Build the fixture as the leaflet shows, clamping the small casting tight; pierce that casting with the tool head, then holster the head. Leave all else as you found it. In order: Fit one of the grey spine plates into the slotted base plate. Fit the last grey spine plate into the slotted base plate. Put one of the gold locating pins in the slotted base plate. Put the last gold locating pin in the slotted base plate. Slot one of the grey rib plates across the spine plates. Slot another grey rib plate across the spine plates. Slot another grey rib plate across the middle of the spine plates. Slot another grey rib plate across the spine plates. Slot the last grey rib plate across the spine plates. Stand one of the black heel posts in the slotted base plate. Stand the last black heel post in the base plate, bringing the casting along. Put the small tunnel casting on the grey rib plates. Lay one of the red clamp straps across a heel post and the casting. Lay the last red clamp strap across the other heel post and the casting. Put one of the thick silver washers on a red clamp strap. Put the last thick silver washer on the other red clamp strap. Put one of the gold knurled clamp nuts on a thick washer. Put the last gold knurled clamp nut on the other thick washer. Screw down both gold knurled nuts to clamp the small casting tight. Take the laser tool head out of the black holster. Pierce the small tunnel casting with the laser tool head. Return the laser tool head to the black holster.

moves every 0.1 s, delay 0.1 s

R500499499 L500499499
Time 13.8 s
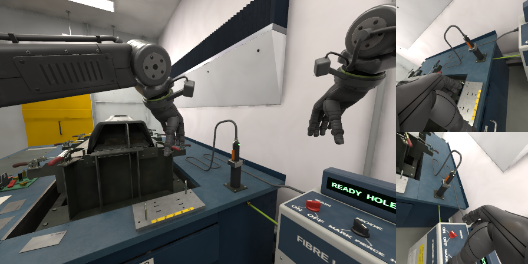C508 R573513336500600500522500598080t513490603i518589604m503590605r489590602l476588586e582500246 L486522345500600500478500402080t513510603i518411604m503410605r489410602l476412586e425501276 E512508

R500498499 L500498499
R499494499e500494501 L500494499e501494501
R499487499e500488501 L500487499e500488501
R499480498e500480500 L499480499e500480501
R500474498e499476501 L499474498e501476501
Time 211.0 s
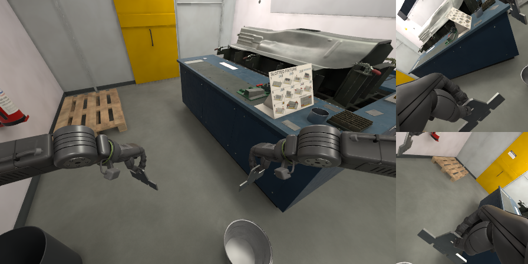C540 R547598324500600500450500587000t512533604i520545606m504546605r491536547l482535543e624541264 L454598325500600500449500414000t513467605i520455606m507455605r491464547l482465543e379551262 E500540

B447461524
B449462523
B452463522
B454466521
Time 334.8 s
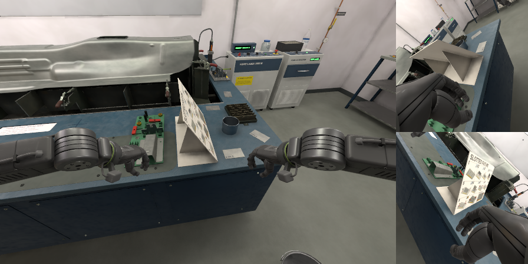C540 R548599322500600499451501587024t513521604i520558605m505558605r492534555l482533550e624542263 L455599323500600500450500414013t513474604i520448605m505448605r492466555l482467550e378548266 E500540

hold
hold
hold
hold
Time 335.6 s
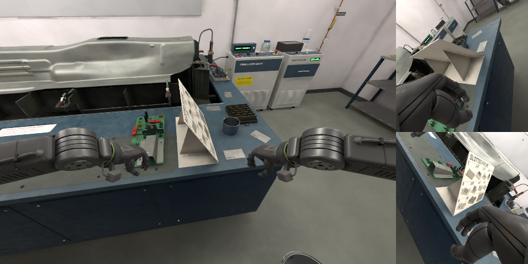C540 R548599323500600499451501587024t513521604i520558605m505558605r492534555l482533550e623542264 L455599324500600500450500414013t513474604i520448605m505448605r492466555l482467550e377548267 E500540

B511502500
B525505500
B537507501
B545508501
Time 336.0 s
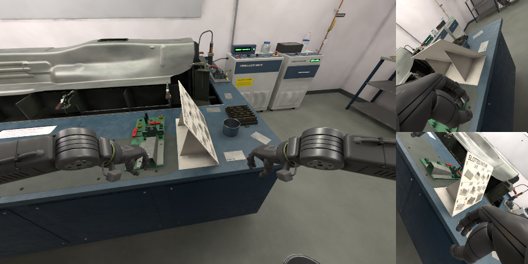C540 R547598324500600500451500587024t513521604i520558605m505558605r492534555l482533550e622542269 L455598324500600501450500414013t513474604i520448605m505448605r492466555l482467550e377548271 E500540

B547509501
B543508501
B533506500
B520504500
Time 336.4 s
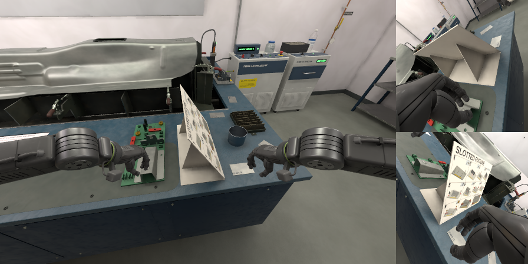C540 R548599322500600499451501587024t513521604i520558605m505558605r492534555l482533550e623542264 L455599323500600499450499414013t513474604i520448605m505448605r492466555l482467550e377548267 E500540

hold
hold
hold
hold
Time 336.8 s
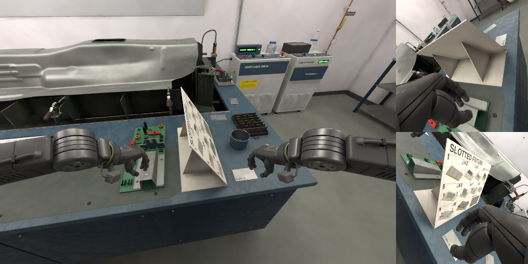C540 R548598322500600500451500587024t513521604i520558605m505558605r492534555l482533550e623542264 L455598323500600500450500414013t513474604i520448605m505448605r492466555l482467550e377548267 E500540

hold
hold
hold
hold
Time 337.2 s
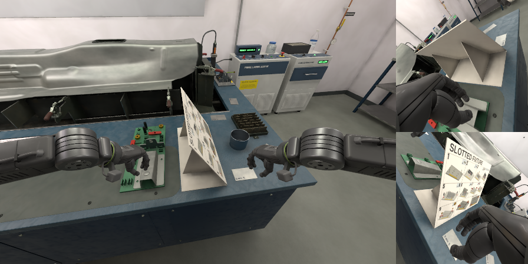C540 R548599323500600499451501587024t513521604i520558605m505558605r492534555l482533550e623542264 L455599323500600500450500414013t513474604i520448605m505448605r492466555l482467550e377548266 E500540

L497502515500495500500
L493505533500490500500
L490508550500485500500
L489508558500483500500
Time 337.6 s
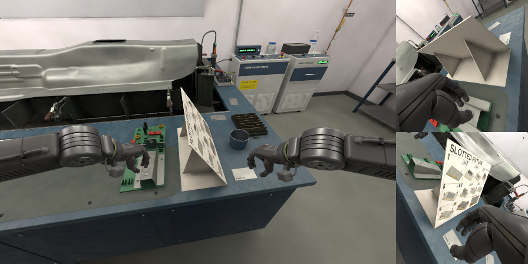C540 R548599323500600499451501587024t513521604i520558605m505558605r492534555l482533550e623542264 L454600330500600499456499410013t513474604i520448605m505448605r492466555l482467550e380548272 E500540

L488508561501481500500e520498533
L487508562501481500500e523498534
L487508562502481500500e525500534
L487509562502481501500e528502535
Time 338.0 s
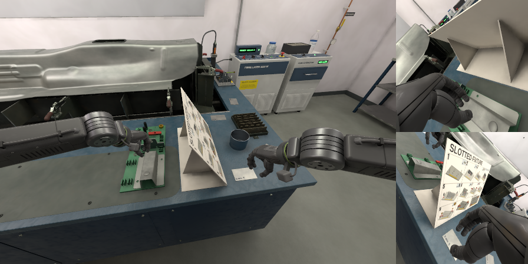C540 R548599323500600499451501587024t513521604i520558605m505558605r492534555l482533550e623542264 L450603351500600499476499403013t513474604i520448605m505448605r492466555l482467550e387548282 E500540

L487509563502481501500e531503535
L487509563501480501500e534503534
L488509562501481500500
L489511558502482500500
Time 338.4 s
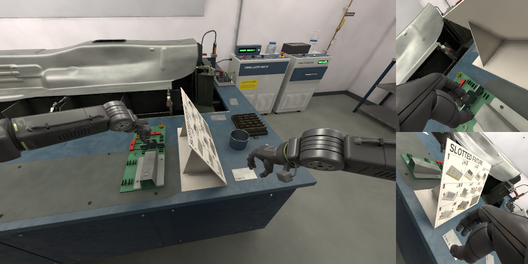C540 R548599323500600499451501587024t513521604i520558605m505558605r492534555l482533550e623542264 L445606373500600499498499400013t513474604i520448605m505448605r492466555l482467550e398548294 E500540

L491515545502486500500
L494519530502490501500
L496515516
hold
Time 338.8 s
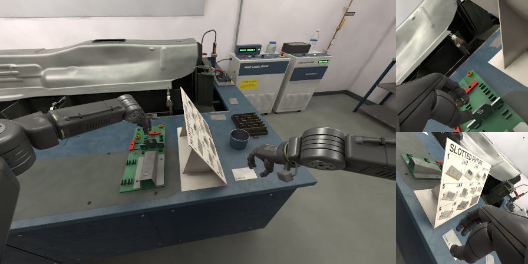C540 R548598323500600499451501587024t513521604i520558605m505558605r492534555l482533550e623542263 L442612387500600499513499401013t513474604i520448605m505448605r492466555l482467550e407552301 E500540

L499502501501499500500
hold
hold
hold
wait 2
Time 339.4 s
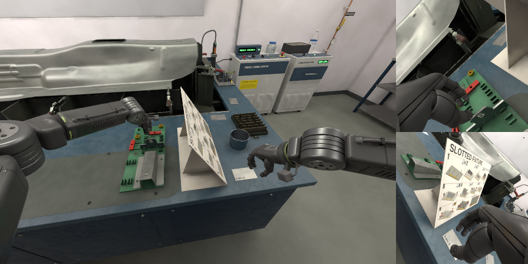C540 R548598323500600499451501587024t513521604i520558605m505558605r492534555l482533550e623542264 L442613389500600500515500401013t513474604i520448605m505448605r492466555l482467550e408553301 E500540

L500499499
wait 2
L500511500500499500500
L499522500
L499528500
L499527500e506511502
L499524499
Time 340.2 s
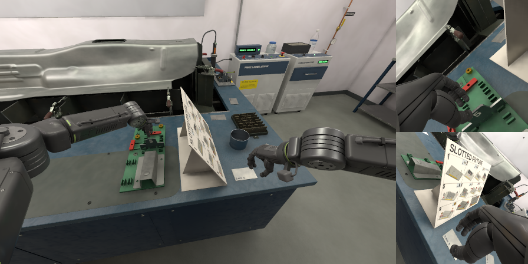C540 R548598323500600499451501587024t513521604i520558605m505558605r492534555l482533550e623542264 L442620389500600500515500401013t513474604i520448605m505448605r492466555l482467550e409557302 E500540

L499521499
L500514498
hold
L500501499
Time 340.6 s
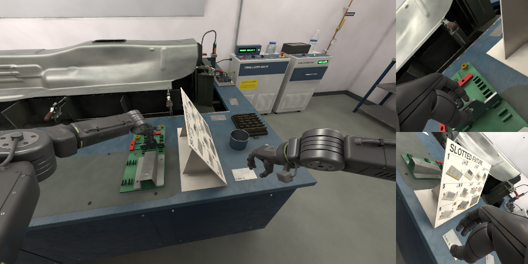C540 R548599323500600499451501587024t513521604i520558605m505558605r492534555l482533550e623542264 L442627389500600500515500401013t513474604i520448605m505448605r492466555l482467550e410560303 E500540

hold
hold
Lt500498500i500503500m500503500
Lt500496500i500505500m500505500
Li499506500m500505500
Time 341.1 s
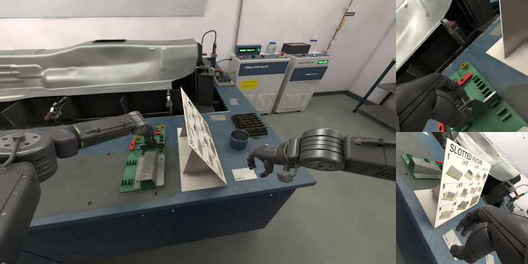C540 R548599323500600499451501587024t513521604i520558605m505558605r492534555l482533550e623542264 L442628389500600500515500401009t513472604i520450606m505450605r492466555l482467550e410560303 E500540

Lt500496500i499506500m500505500
Lt500496500i500506500m500505500
Lt500498500m500505499
Lt500494498i499504498m500502498
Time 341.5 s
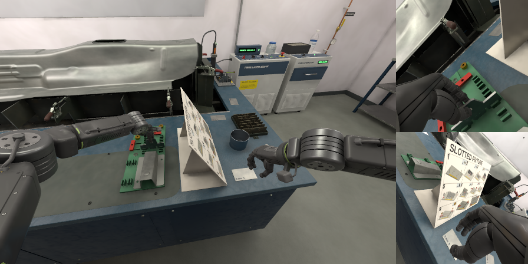C540 R548599323500600499451501587024t513521604i520558605m505558605r492534555l482533550e623542264 L442627389500600500515500401002t513470605i521455606m505455606r492466555l482467550e410560303 E500540

Lt501487495i498506497m500504497r500500498l501500498
Lt502481492i497507496m500506496
Lt502483493i498508496r500500498
Lt502483493i498510496m499508496r500500498l500500498
